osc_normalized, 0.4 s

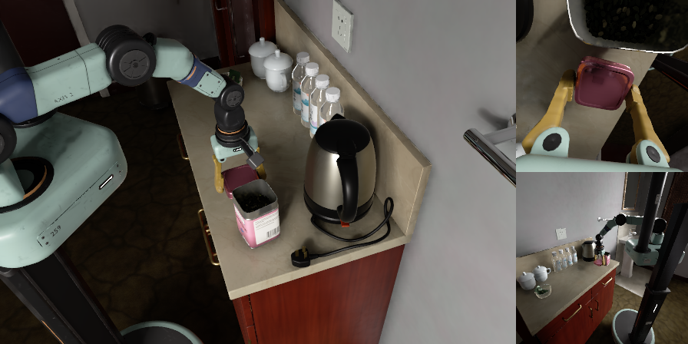R 233 333 67, 1 0 -100, -70 -71 -1, 81. Camera 620 -207 727, -38 61 -70, 88 46 -8

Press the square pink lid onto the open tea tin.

[0.172, -0.160, 0.456, 0.009, -0.090, 0.115, -0.42]
